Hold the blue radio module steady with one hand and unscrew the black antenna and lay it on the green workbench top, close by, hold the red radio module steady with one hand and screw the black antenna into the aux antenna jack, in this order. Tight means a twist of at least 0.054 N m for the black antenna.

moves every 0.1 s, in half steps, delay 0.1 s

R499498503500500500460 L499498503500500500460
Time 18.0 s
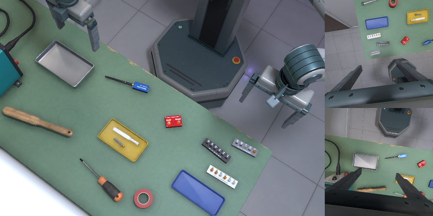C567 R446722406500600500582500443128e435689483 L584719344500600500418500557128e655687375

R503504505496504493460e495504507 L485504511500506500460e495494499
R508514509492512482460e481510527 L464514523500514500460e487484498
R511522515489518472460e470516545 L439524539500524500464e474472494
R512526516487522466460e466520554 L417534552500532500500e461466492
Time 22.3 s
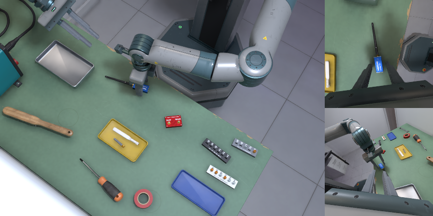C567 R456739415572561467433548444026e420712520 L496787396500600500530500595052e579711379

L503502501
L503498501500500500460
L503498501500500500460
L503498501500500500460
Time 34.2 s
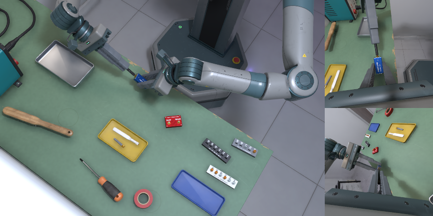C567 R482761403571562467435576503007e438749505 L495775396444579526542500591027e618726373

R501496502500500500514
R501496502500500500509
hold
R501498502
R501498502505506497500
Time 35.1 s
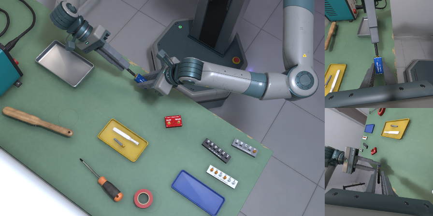C567 R482761403572562467443579524016e437747506 L496775396444579526542500591027e618725373

R498496504595582457500
R498494504595582457500
R498494504595584457500
R498494504594584455500e488482502
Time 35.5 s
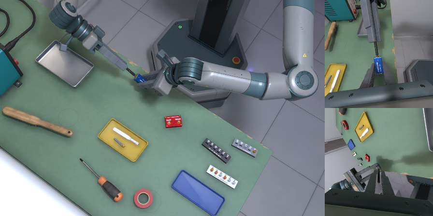C567 R481761403571562467489556582016e435745506 L496775396444579526542500591027e618725373

R498494504594584455500
R498496504594582455500
R499494503594582455500
R499494503596582454500
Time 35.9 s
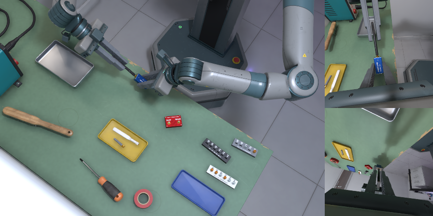C567 R480760403571562466543499590016e433742508 L496775396444579526542500591027e618726373

R498494504596582454500
R498494504597582456500e488476500
R498496504595582457500
R498494504595582457500
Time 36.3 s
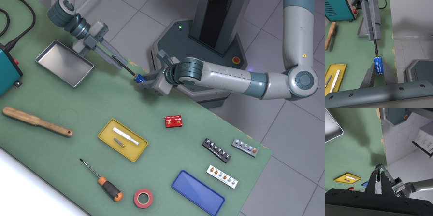C567 R480760404571562467570442542016e431739509 L496775396444579526542500591027e618726373

R498496504594582455500
R497494502594582455500e489474501
R498494504596582454500
R498494504597584456500
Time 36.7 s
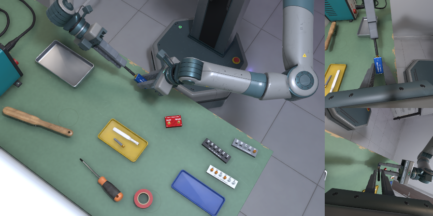C567 R479759404571562467553422468016e429735510 L496775396444579526542500591027e618726373

R498494504595584457500
R498496504595582457500
R498494504594582455500
R498496504594582455500
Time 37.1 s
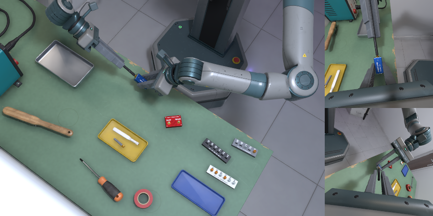C567 R478758404571562467504450414016e427730511 L496775396444579526542500591027e618725373

R498494504594584455500e489470501
R498494504594584455500
R498494504594582455500
R498494504589578458500
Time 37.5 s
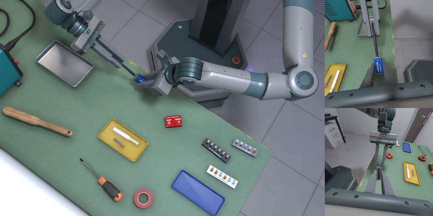C567 R478758405571562467452509413016e425726512 L496775396444579526542500591027e618725373

R499496503564554471500
R501496502533528486500
hold
R503498501502502499484
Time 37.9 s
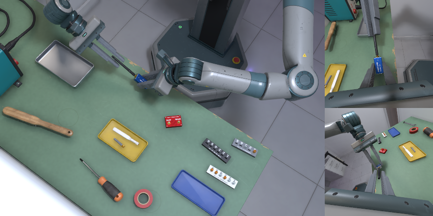C567 R477757405571562467432551447016e424722512 L496775396444579526542500591027e618725373

hold
hold
hold
R501498502495494503500
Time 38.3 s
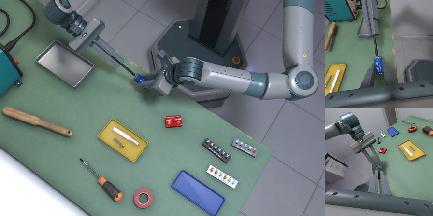C567 R477757405571562467431552449006e424722512 L496775396444579526542500591027e618725373

R501498502468472516500
R501498502436444529500e506514494
R501498502413426541500
R501498502405418543500
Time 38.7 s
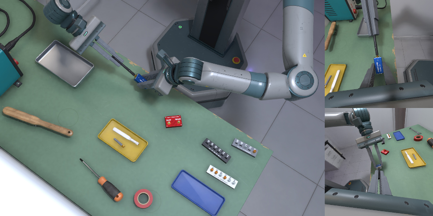C567 R477757405571562467437536432006e424723512 L496775396444579526542500591027e618725373

R501498502403416544500
R501498502403416544500
R501498502404416546500
R502498503404416546500
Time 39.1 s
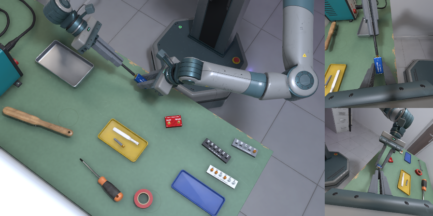C567 R477757405571562467485467407006e426728512 L496775396444579526542500591027e618725373

R502496503404416546500
R502498503403416544500e511522491
R501498502403416544500
R501498502403414544500
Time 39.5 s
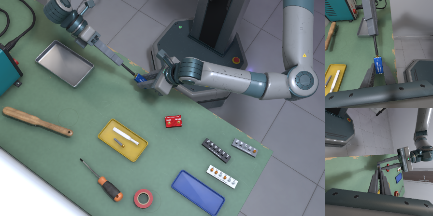C567 R477757405571562466540425447006e428733511 L496775396444579526542500591027e618725373

R501496502404416546500
R501496502404416546500
R502498503404416546500
R502498503404416546500e510514490
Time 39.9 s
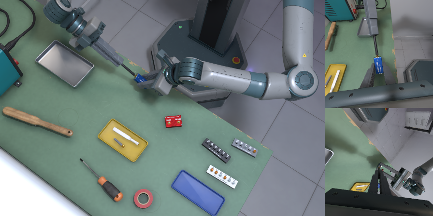C567 R477757405571562466570431521006e430737510 L496775396444579526542500591027e618725373

R501498502404416546500
R499496503404414546500
R499496503404414546500
R501496502404416546500
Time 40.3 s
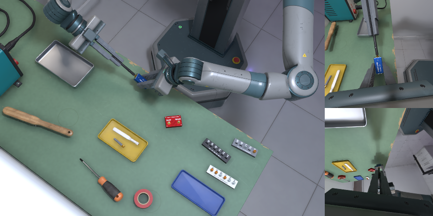C567 R477757405571562467555481582006e431740509 L495775396444579526542500591027e618725373

R502498503403416544500
R500498504403416544500
R499496503403416544500e508510491
R499496503404416546500
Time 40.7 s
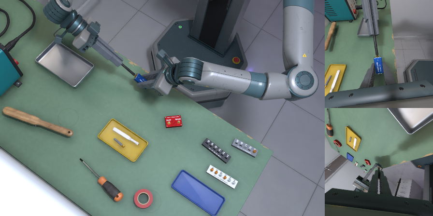C567 R477757405571562467505543590006e434743508 L496775396444579526542500591027e618725373

R499496503404416546500
R499496503402416546500
R499498503403416544500
R499498503409420543500
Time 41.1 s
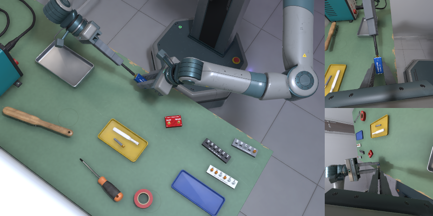C567 R477757405571562467452577541006e435745507 L495775396444579526542500591027e618726373

R499496503436444529500
R499496503465470515500
R501496502489490504500
hold
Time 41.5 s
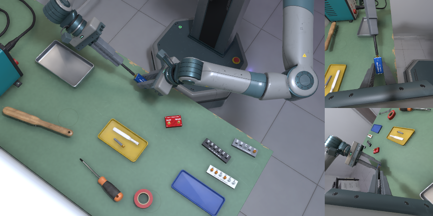C567 R477757405571562467433574495006e436747506 L495775396444579526542500591027e618726373

hold
R499496503500500500514
R499496503500500500510
L501498502
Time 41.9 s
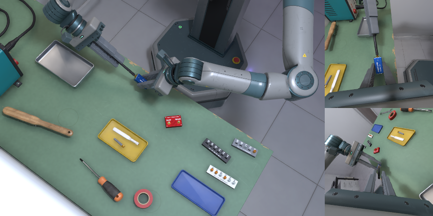C567 R477757405571562467433574494017e436747506 L496775396444579526542500591027e618725373

hold
R504500502507506496500
R502498503533528486500
R499498503564556471500e492488502
R498494504586574460500
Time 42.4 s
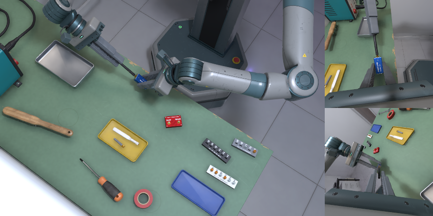C567 R477757405571562467435576502016e436747506 L496775396444579526542500591027e618726373

R498494504594582455500
R499494503596584454500
R498496501597584456500
R499496503597584456500
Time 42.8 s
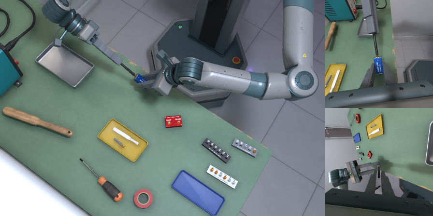C567 R476756405571562467471569566016e434744508 L496775396444579526542500591027e618726373

R499496503597584456500e489480504
R499494503596584454500
R498494504596584454500
R498496504596584454500
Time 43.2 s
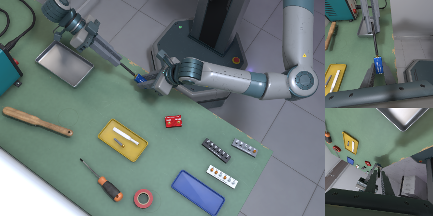C567 R476756405571562467527520594016e432741509 L496775396444579526542500591027e618725373

R498496504597584456500
R499496503597582456500e488474500
R499494503598582454500
R498494504596584454500
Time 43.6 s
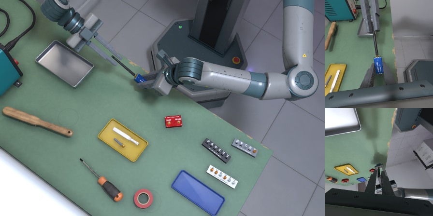C567 R475756406571562467566458562016e430738510 L496775396444579526542500591027e618726373

R498494504596584454500
R499494503597584456500
R499496503597584456500
R499496503597584456500
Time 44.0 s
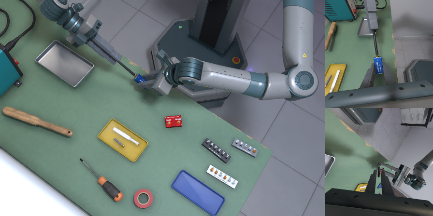C567 R475755406571562467562423490016e428734511 L496775396444579526542500591027e618726373

R498496504596584454500e489474501
R498496504596584454500
R498494504596584454500
R499494503596584454500
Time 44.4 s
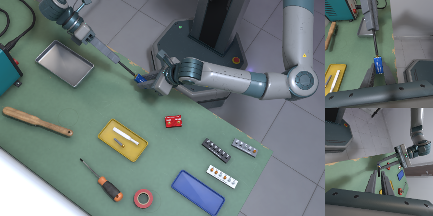C567 R474755406571562467519437424016e426729512 L496775396444579526542500591027e618726373

R499494503596584454500
R499496503596584454500e489466501
R499496503597584456500
R498494504597584456500
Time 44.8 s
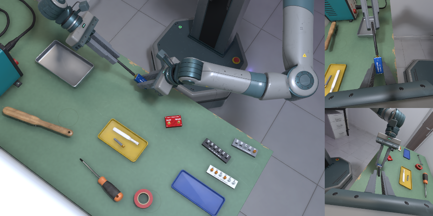C567 R474754406571562467463492407016e424725513 L496775396444579526542500591027e618726373

R498494504591580457500
R499496503564556471500
R501498502532528484500
hold
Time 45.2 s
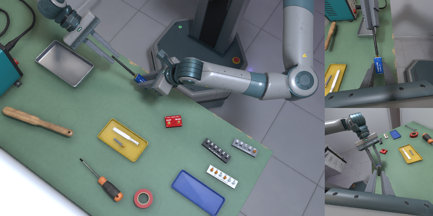C567 R473754407571562467432547444016e423719514 L496775396444579526542500591027e618726373

R503498501502502499484
hold
hold
hold
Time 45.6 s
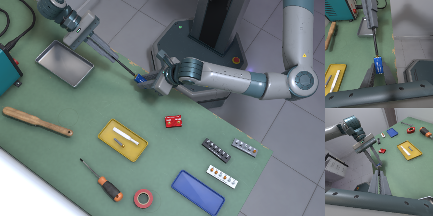C567 R473754407571562467431552449006e423719514 L496775396444579526542500591027e618726373

R501498502495494503500
R501498502467472514500
R501498502436444529500
R502498503414426540500
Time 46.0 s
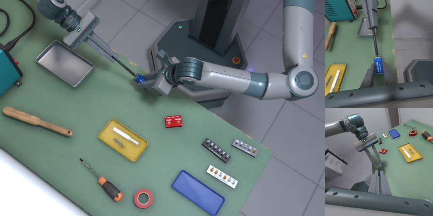C567 R473754407571562467434542438005e423719514 L496775396444579526542500591027e618726373

R501498502406418545500
R501498502403416544500
R501498502403416544500e510526490
R501498502403416544500
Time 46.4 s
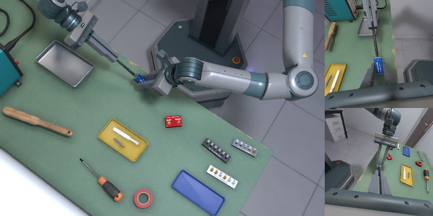C567 R473754407571562467471482406005e424725514 L496775396444579526542500591027e618726373

R501496502404416546500
R504496502404416546500
R504496502403416544500
R502498503403414544500
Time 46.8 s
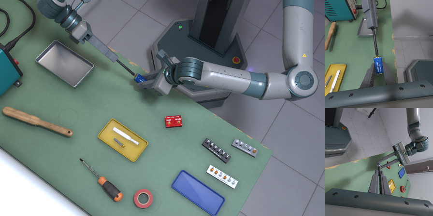C567 R473754407571562466527432432005e426729513 L496775396444579526542500591027e618726373

R501498502403414544500e512520489
R501498502404416546500
R501496502404416546500
R502496503404416546500
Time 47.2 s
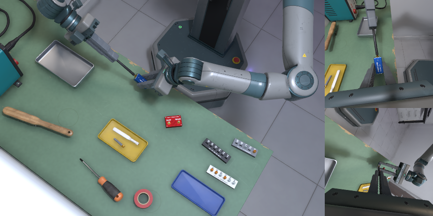C567 R473754407571562466566425502005e428733512 L496775396444579526542500591027e618726373

R502496503404416546500
R501498502403416544500
R499498503403414544500
R499498503404414546500e511514487
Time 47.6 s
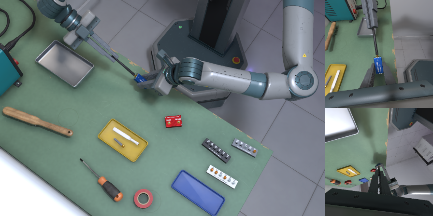C567 R473753407571562466563466570005e430737511 L496775396444579526542500591027e618726373

R499498503404416546500
R502496503404416546500
R501496502404416546500
R501496502403416544500
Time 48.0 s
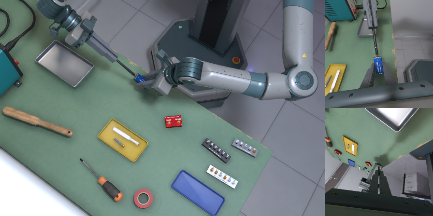C567 R473754407571562467519529594005e432740509 L495775396444579526542500591027e618726373

R499498503403416544500
R499496503403416544500e509510492
R499496503403416544500
R500496504403416544500
